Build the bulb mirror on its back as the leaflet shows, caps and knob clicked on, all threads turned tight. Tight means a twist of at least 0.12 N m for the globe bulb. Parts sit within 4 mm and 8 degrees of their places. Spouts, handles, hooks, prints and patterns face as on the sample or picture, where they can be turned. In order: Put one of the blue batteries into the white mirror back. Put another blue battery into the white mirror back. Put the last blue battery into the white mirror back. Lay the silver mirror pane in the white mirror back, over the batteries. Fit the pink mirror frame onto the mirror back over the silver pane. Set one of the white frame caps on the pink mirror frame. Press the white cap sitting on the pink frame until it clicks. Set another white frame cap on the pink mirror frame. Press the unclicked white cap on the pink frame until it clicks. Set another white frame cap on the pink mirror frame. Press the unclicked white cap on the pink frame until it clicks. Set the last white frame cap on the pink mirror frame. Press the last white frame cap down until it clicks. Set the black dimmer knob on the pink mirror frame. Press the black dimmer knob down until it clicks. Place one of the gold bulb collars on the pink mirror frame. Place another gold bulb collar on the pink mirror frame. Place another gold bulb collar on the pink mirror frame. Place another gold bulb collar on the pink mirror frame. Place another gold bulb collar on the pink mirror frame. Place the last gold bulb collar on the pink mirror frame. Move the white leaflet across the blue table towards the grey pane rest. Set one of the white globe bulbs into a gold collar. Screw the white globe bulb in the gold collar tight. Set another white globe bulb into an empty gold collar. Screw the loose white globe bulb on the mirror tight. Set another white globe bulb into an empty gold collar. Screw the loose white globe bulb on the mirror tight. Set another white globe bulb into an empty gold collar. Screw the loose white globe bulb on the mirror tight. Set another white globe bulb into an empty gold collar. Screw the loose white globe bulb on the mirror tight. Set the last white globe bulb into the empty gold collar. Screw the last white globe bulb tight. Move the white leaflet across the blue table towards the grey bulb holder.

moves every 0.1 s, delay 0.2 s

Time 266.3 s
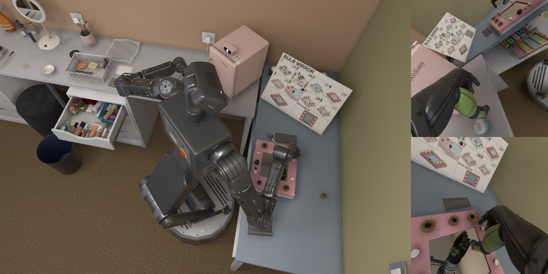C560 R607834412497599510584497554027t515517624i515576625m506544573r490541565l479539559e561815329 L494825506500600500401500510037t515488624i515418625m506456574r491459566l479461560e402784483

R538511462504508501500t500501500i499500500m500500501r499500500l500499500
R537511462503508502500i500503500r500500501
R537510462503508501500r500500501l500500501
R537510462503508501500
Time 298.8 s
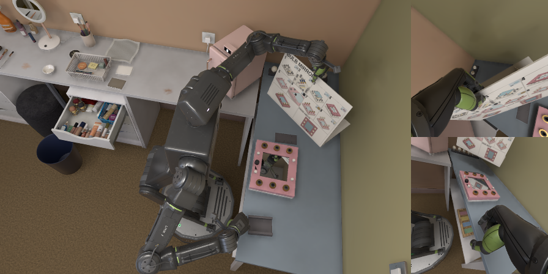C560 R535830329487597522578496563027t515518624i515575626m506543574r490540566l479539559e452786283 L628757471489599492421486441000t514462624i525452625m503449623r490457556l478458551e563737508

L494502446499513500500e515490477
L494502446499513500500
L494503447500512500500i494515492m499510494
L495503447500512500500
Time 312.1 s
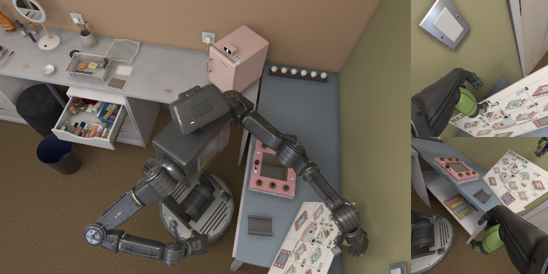C560 R497830310499597526598496519027t515518624i515575626m506543574r490540566l479539559e401786308 L630781295491599505415489552040t515481624i524426625m506425625r490460566l478461560e583749374

hold
hold
hold
L500495507t500504500i500495500m500496500
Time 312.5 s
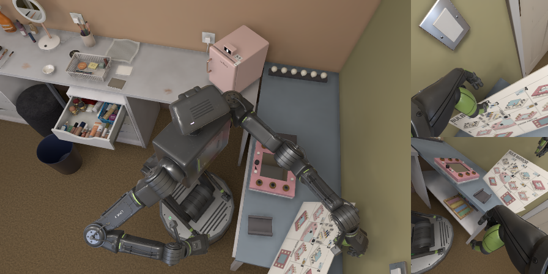C560 R497831310499597526598496519027t515518624i515575626m506543574r490540566l479539559e401786308 L630781295491599505415489552040t515481624i524426625m506425625r490460566l478461560e582751373

L500491512499499500500e512506512
L500494522497498500500e525515525
L499500532496498500500i500499500e531525536
L499506541495498501500
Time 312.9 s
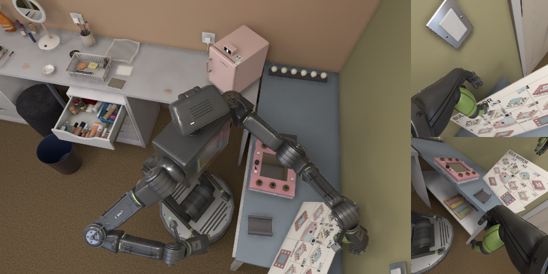C560 R496830310499596526598496519027t515518624i515575626m506543574r490540566l479539559e401786308 L630779298491600504414490551047t515484624i524422625m506422625r490460566l478461560e585753375

L499506550494497501500
L499506555495496501500
L499507557496497501500
L500507556496497500500
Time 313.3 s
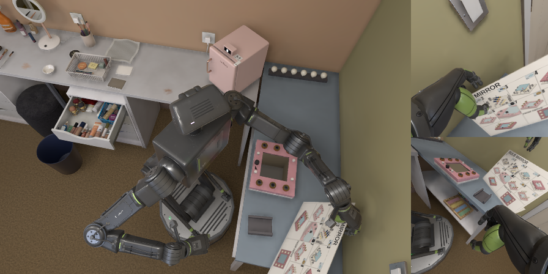C560 R497830310499597526598496519027t515518624i515575626m506543574r490540566l479539559e401786308 L630781314492600497413494548048t515485624i524421625m506421625r490460566l478461560e597766394

L501508556497497500500
L501508556498497500500
L501508555499497499500e503512552
L500509556499497499500
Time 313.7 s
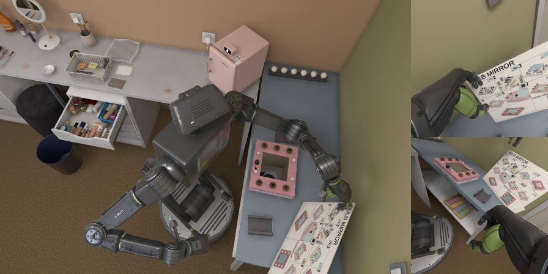C560 R497830310499596526598496519027t515518624i515575626m506543574r490540566l479539559e401786308 L629785340494599491410498543048t515485624i524421625m506421625r490460566l478461560e602778416

L500509556499497499500
L501509555500497499500
L501509554501497499500
L500510555501496498500
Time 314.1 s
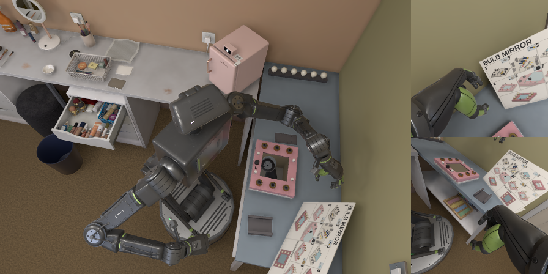C560 R497830310499597526598496519027t515518624i515575626m506543574r490540566l479539559e401786308 L629789364497599489408501539048t515485624i524421625m506421625r490460566l478461560e601783440

L500511555500496498500
L500510551500496499500e478488556
L500508547501496498500e477484549
L500508542501496498500e476479546
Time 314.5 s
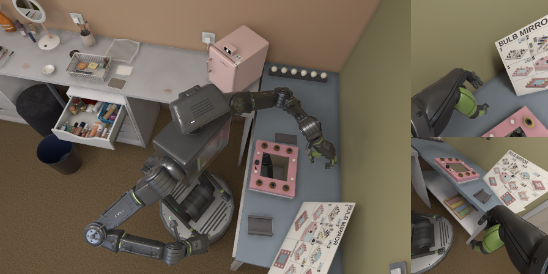C560 R497830310499597526598496519027t515518624i515575626m506543574r490540566l479539559e401786308 L629793388500599489406504534048t515485624i524421625m506421625r490460566l478461560e594782465

L499507537501496498500e476485537
L498507534501496498500e474505524
L499507533501495498500e472523514
L500509540502493498500e466531512
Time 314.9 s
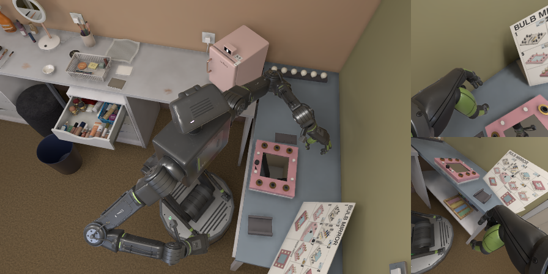C560 R497830310499597526598496519027t515518624i515575626m506543574r490540566l479539559e401786308 L628796403504599490405507529048t515485624i524421625m506421625r490460566l478461560e583775485

L499510548503491497500e459534512
L498511552503490496500
L498512554503489495500
L498512554504488495500
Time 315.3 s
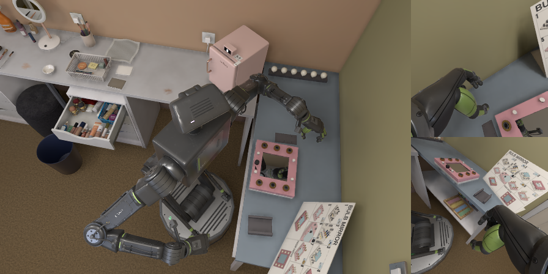C560 R497830310499597526598496519027t515518624i515575626m506543574r490540566l479539559e401786308 L628800420509599493403510520048t515485624i524421625m506421625r490460566l478461560e568787491

L497513553505487495500
L497513552505486495500
L498513551505485496500
L498513551506485496500
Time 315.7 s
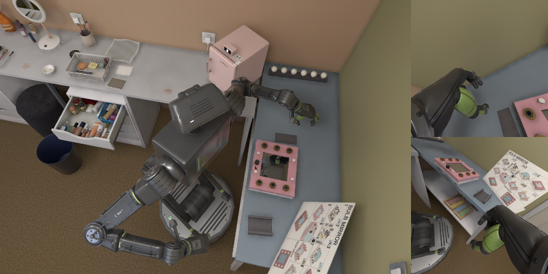C560 R496830310499597526598496519027t515518624i515575626m506543574r490540566l479539559e401786308 L626806447518598501402518501048t515485624i524421625m506421625r490460566l478461560e547798493

L498513551507485496500e469504500
L497512550507484497500e474503499
L497512550507484497500e478503497
L497512549507484498500e483503496
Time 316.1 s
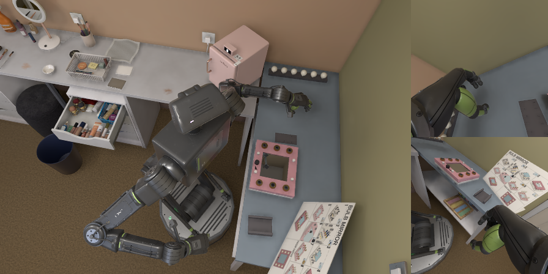C560 R496830310499597526598496519027t515518624i515575626m506543574r490540566l479539559e401786308 L625811467522597512404523483048t515485624i524421625m506421625r490460566l478461560e531802492

L497512550507483499500e488503496
L498511551508482500500e493503497
L498512550508482500500e498503498
L497512550508482501500
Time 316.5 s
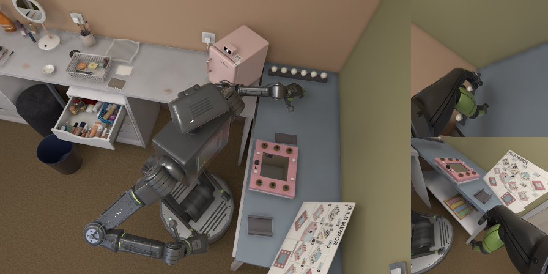C560 R496830310499597526598496519027t515518624i515575626m506543574r490540566l479539559e401786308 L622817493518594529413529460048t515485624i524421625m506421625r490460566l478461560e523803491

L497511550508482502500
L498509549508482503500
L497510549508482504500
L497509548507482504500e516496503
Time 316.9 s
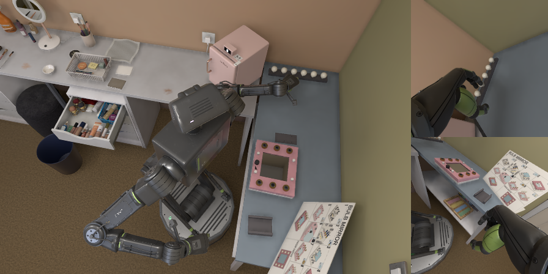C560 R496830310499597526598496519027t515518624i515575626m506543574r490540566l479539559e401786308 L620822516506590542426533441048t515485624i524421625m506421625r490460566l478461560e524804490

L498509547506483503500e518494504
L498508546506484503500e520494504
L498509545505485504500
L498508544504486504500
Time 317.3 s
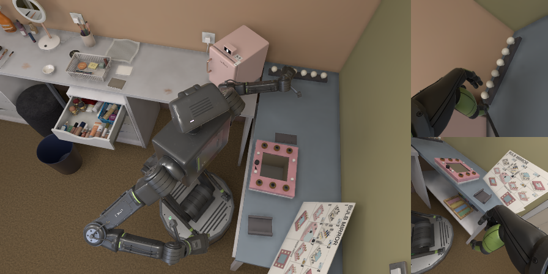C560 R496830310499597526598496519027t515518624i515575626m506543574r490540566l479539559e401786308 L617826537489586549441534427048t515485624i524421625m506421625r490460566l478461560e530803491

L498508542504487503500
L498508541503488503500
L499507540502489503500
L499506540502490503500
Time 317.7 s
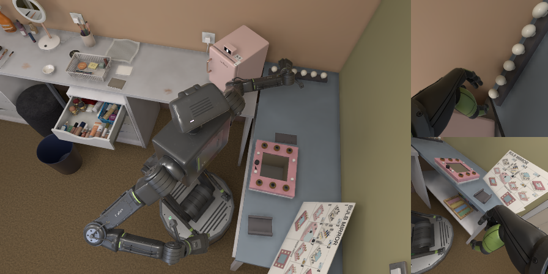C560 R496830310499597526598496519027t515518624i515575626m506543574r490540566l479539559e401786308 L614831557473582550456536418048t515485624i524421625m506421625r490460566l478461560e540801492

L499507537502491503500
L499507526502493502500
L500507513
L500506504500499500500
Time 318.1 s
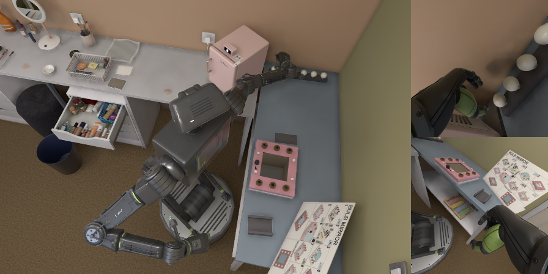C560 R496830310499597526598496519027t515518624i515575626m506543574r490540566l479539559e401786308 L612835574462580546467535412048t515485624i524421625m506421625r490460566l478461560e553795493

hold
L501499499
L501499499
hold
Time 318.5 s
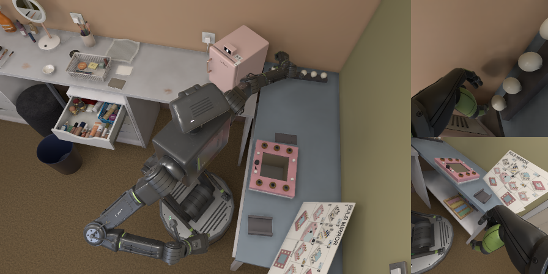C560 R497830310499597526598496519027t515518624i515575626m506543574r490540566l479539559e401786308 L612837576461580546469535412048t515485624i524421625m506421625r490460566l478461560e558793492

hold
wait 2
L500498498
L500498497
L500498496
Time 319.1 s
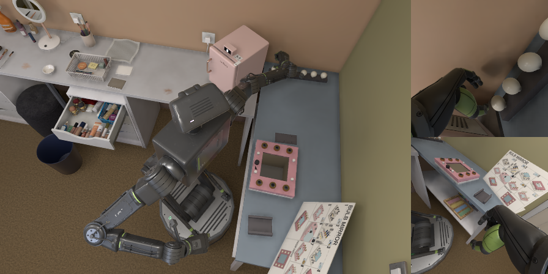C560 R497830310499597526598496519027t515518624i515575626m506543574r490540566l479539559e401786308 L612837576461580546469535412048t515485624i524421625m506421625r490460566l478461560e559793492

hold
hold
L500503495
L499507492
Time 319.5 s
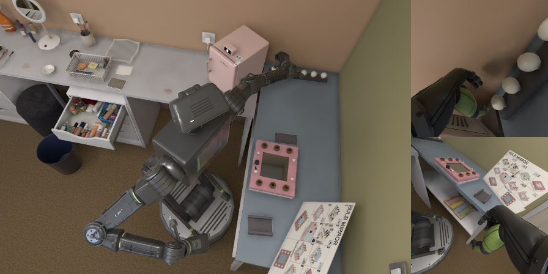C560 R497830310499597526598496519027t515518624i515575626m506543574r490540566l479539559e401786308 L612837575461580546469535412048t515485624i524421625m506421625r490460566l478461560e558793492

L499511492501500500500
L499513494
L500515496
L500514498
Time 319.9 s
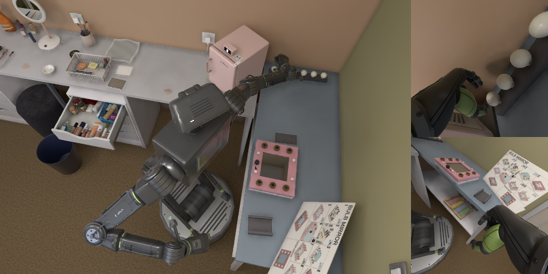C560 R496830310499597526598496519027t515518624i515575626m506543574r490540566l479539559e401786308 L612841573461580546469536412048t515485624i524421625m506421625r490460566l478461560e557795491

L500511499
L500509499
hold
L500500499
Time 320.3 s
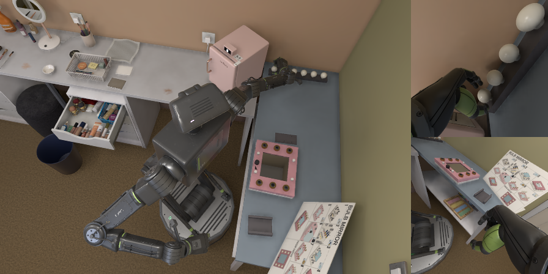C560 R497830310499597526598496519027t515518624i515575626m506543574r490540566l479539559e401786308 L612847573461579546469536412048t515485624i524421625m506421625r490460566l478461560e560796489

hold
hold
Lt500488500i500512500m500512500
hold
Lt500493500i500508500m500508500
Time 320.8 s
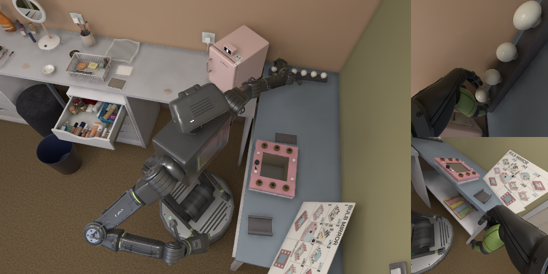C560 R496830310499597526598496519027t515518624i515575626m506543574r490540566l479539559e401786308 L612848573461579546469536412048t515484624i524422625m506422625r490460566l478461560e560796489

Lt501498500i500499500m500500499r500500499l501500499
Lt501493498i500500499m500502498r500500497l501499498
Lt501490498i499503499m500504498l501500497
L500498499r500500497l501500497
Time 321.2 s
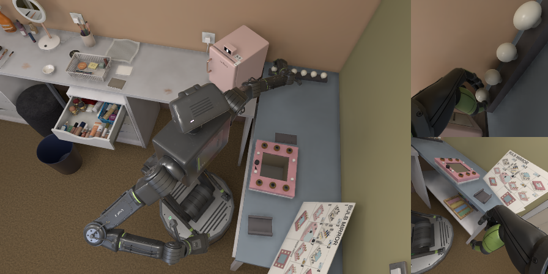C560 R497830310499597526598496519027t515518624i515575626m506543574r490540566l479539559e401786308 L612848573461579546469536412032t515477624i524430625m506429625r490460566l479461559e560796489

L500497499i499505499m500506498r500500497l501500497
L500493499t500491498r500500497
L500489499i500505499r500500497l500500498
L500484498m500506499r500500497l500500498
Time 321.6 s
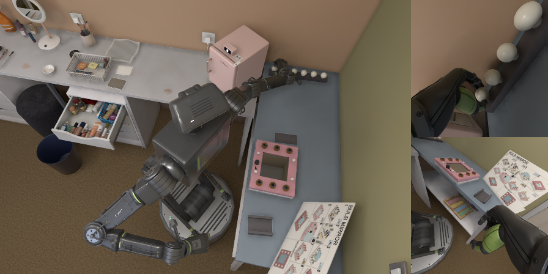C560 R497830310499597526598496519027t515518624i515575626m506543574r490540566l479539559e401786308 L612848573461580546469536412030t515475624i523431625m506430625r490460562l479461555e560796489

L500479497
L498478488500502500500r500499498l500499498e480501509
L496482472500506501500
L493486457500509502500
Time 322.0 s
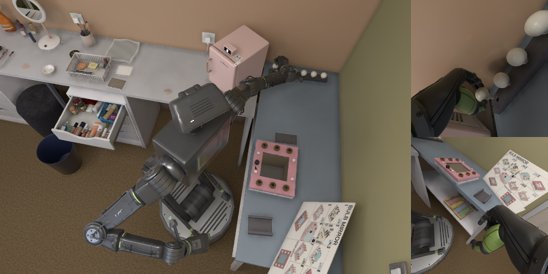C560 R497830310499597526598496519027t515518624i515575626m506543574r490540566l479539559e401786308 L612841572461580546469536412029t515475624i524431625m506430625r490460559l479461553e557796491

L491488448499511502500r500499499l500499499
L492491444499513503500
L493494444499513505500e470508498
L494497443500514506500t500491498r499499499l500499499e475505499
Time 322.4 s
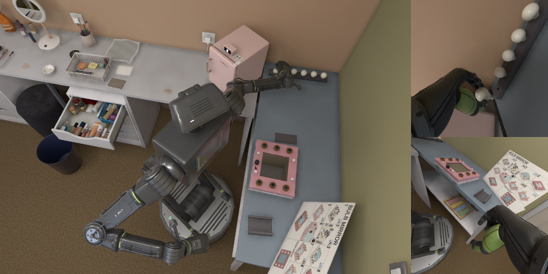C560 R496830310499597526598496519027t515518624i515575626m506543574r490540566l479539559e401786308 L609835554467579551455535418029t515475624i524431625m506430625r490459557l478459552e541801492

L495499443500515507500e479504498
L495500443500515507500e483503498
L495500442501516508500e487501499
L495501442502516508500e491501499
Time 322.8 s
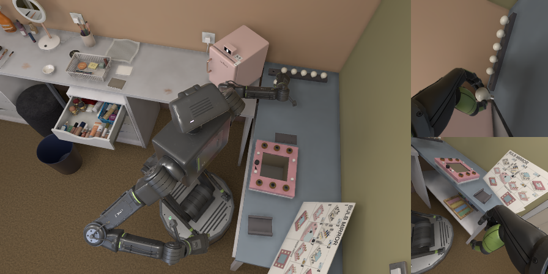C560 R496830310499597526598496519027t515518624i515575626m506543574r490540566l479539559e401786308 L608833530472576559436530430029t515475624i524431625m506430625r490458556l478458551e529804491

L496501442502516507500e495501498
L496501442502516506500e499502498
L496501443503516506500e503502498
L496501443503516505500e506504497
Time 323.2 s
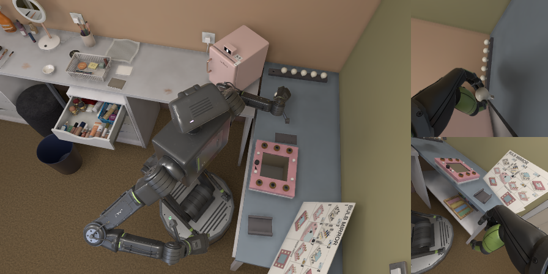C560 R496830310499597526598496519027t515518624i515575626m506543574r490540566l479539559e401786308 L606833506479571567418524448029t515475624i524431625m506430625r490458556l478458551e525804490

L496500443502516503500e509505495
L496499444502515502500e511507494
L496498443502515501500e508514486
L496497443501515501500e497524473
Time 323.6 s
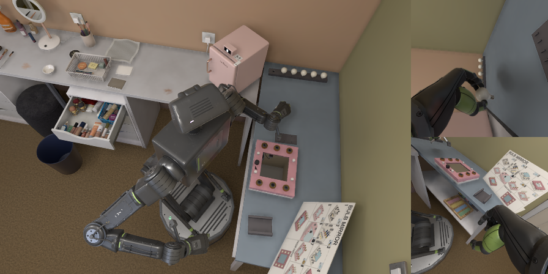C560 R496830310499597526598496519027t515518624i515575626m506543574r490540566l479539559e401786308 L604833482492567573407521470029t515475624i524431625m506430625r490458556l478458551e527806489

L495497444500515500500e487530463
L495496444500515498500e488526465
L494496445499515498500
L494496446498514498500
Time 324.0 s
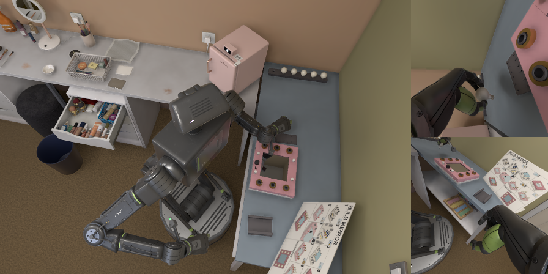C560 R496830310499597526598496519027t515518624i515575626m506543574r490540566l479539559e401786308 L603833458508566575402521492029t515475624i524431625m506430625r490458556l478458551e526815478

L493498447497514498500
L490499447496514498500
L488499448495514498500e501508482
L487499448494513498500e501507482
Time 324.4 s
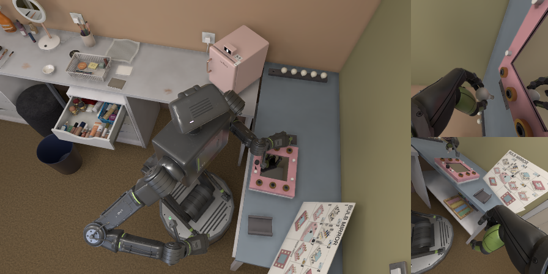C560 R496830310499597526598496519027t515518624i515575626m506543574r490540566l479539559e401786308 L601831434526567569404524513029t515475624i524431625m506430625r490458556l478458551e526821468

L486501449493513498500e499507481
L485502450492513498500e496507481
L483502451492512499500e495507481
L483501453492511500500e502505483
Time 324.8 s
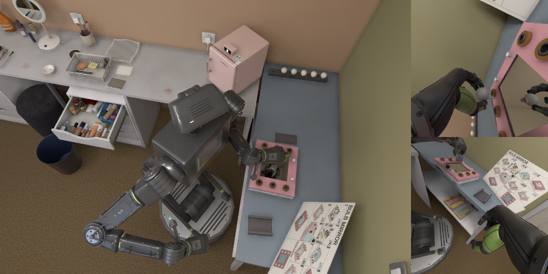C560 R496830310499597526598496519027t515518624i515575626m506543574r490540566l479539559e401786308 L597831413540571558408529527029t515475624i524431625m506430625r490458556l478458551e527825459

L484501454492512500500e505504484
L485501457492511500500e510504485
L487499461493510501500e516504485
L492500471496508502500e513502489
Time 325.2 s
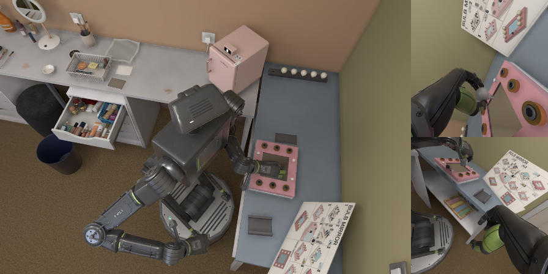C560 R496830310499597526598496519027t515518624i515575626m506543574r490540566l479539559e401786308 L589832389551577540416535541029t515475624i524431625m506430625r490458556l478458551e527827451

L497505485498505502500e505501496
L500507495
hold
hold
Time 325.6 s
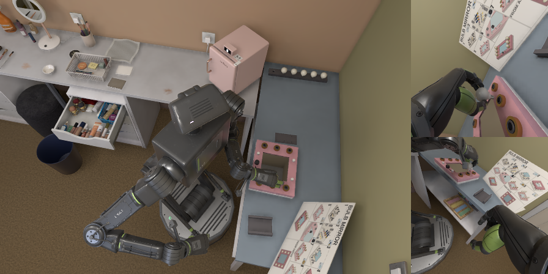C560 R496831310499597526598496519027t515518624i515575626m506543574r490540566l479539559e401786308 L586834378553579530419536547029t515475624i524431625m506430625r490458556l478458551e531828446

L501500500t499491498r500499500
hold
hold
hold
hold
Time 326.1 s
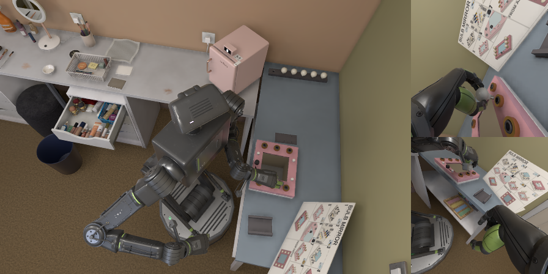C560 R496830310499597526598496519027t515518624i515575626m506543574r490540566l479539559e401786308 L586834378553579530419536547029t514475624i524431625m506430625r490457556l478458551e531829446

hold
L501501502
L501501503
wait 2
L500501502499500497500
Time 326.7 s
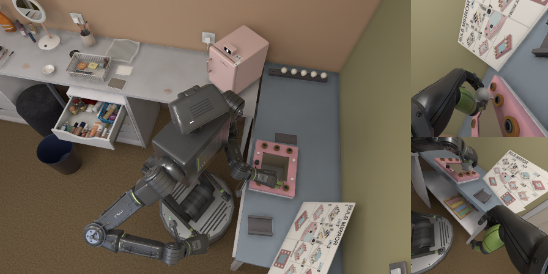C560 R496830310499597526598496519027t515518624i515575626m506543574r490540566l479539559e401786308 L586835378553579530419536547029t514475624i524431625m506430625r490457556l478458551e531828447

L500502503499500493500
L499503503
L500504501499500498500
L501505501
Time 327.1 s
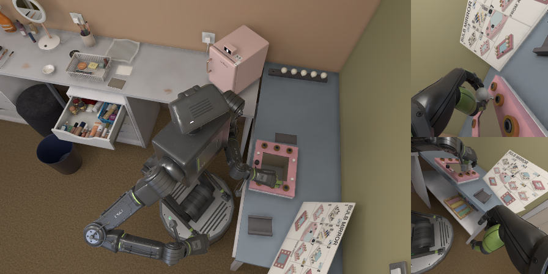C560 R496830310499597526598496519027t515518624i515575626m506543574r490540566l479539559e401786308 L586835379555578530420539546029t514475624i524431625m506430625r490457556l478458551e531828449

L501506501t501491498
L501507500
L501507500
L501504500
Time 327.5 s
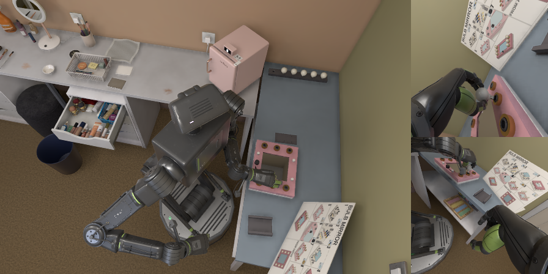C560 R496830310499597526598496519027t515518624i515575626m506543574r490540566l479539559e401786308 L586837379558576529422542546029t514475624i524431625m506430625r490457556l478458551e531828451

hold
hold
L500500502500506500500
L500501503500513500500
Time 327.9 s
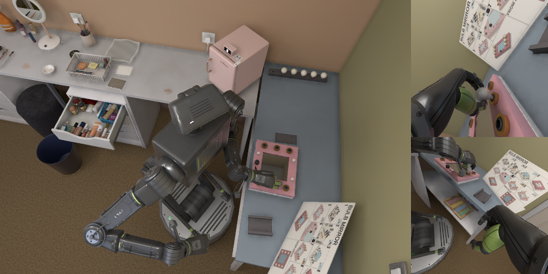C560 R496830310499597526598496519027t515518624i515575626m506543574r490540566l479539559e401786308 L586839379558576529422542546029t514475624i524431625m506430625r490457556l478458551e531828451

L500501504500520500500
L500501505500526500500
L500502505500528500500e539469549
L500502506500529501500
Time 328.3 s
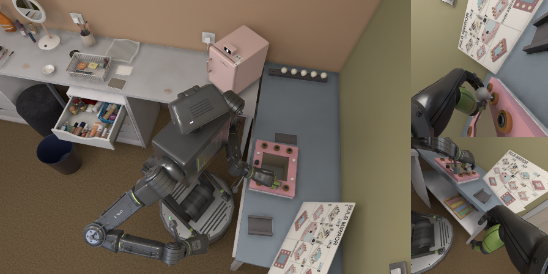C560 R496830310499597526598496519027t515518624i515575626m506543574r490540566l479539559e401786308 L586839379563576519431542559029t514474623i524431625m506429625r490457556l478458551e535824460

L500502506500529501500
L500502506500529501500
L501503506501529501500t501493499m500508497
L501503506501528501500
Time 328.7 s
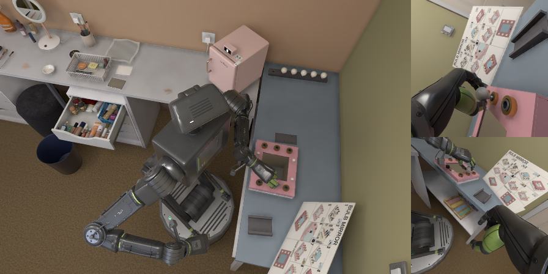C560 R496830310499597526598496519027t515518624i515575626m506543574r490540566l479539559e401786308 L587839380565575492461542582029t514473623i524430625m506429626r490457556l478458551e552809481

L500503505501522501500
L500503504500515501500
L499503503500508501500
hold
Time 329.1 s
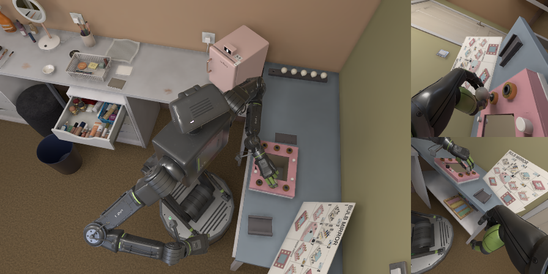C560 R496830310499597526598496519027t515518624i515575626m506543574r490540566l479539559e401786308 L587839380557575468495542591029t514473623i524430625m506428625r490457556l478458551e566790490

hold
L500502501t502495499i499505499m500507498
L501500499502498501500t501498500i500502500m500502500
L502497496505492505500t500501500i500499500m500499500
